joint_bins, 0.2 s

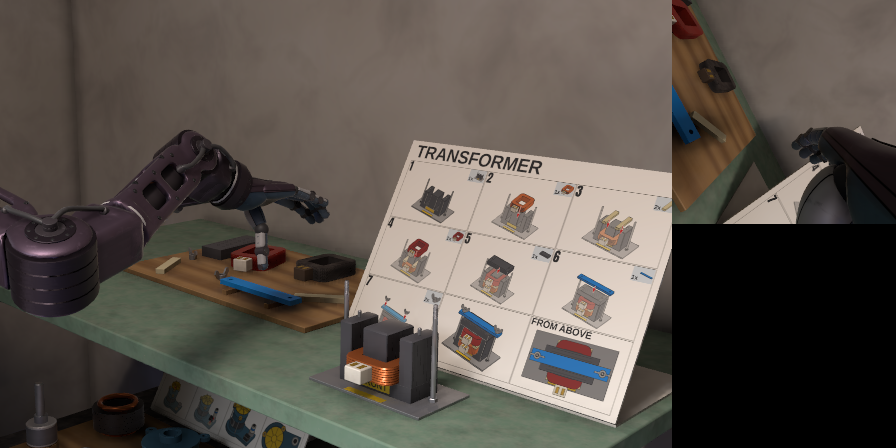R joints 49 66 -40 116 43 -59 17, 554 -279 137, 44 -21 -87, 85 41 33, 81, tips 12 -23 96, 18 102 96, 3 102 98, -10 102 95, -24 99 77. Torso joints 580. Base. Camera -58 -1426 454, 50 84 -22, 86 -51 1

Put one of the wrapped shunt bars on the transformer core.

121 111 121 141 101 123 135 255 128 128 128 128 128 128 128 128 128 128 128 128 128 128 128 128 128 128 128
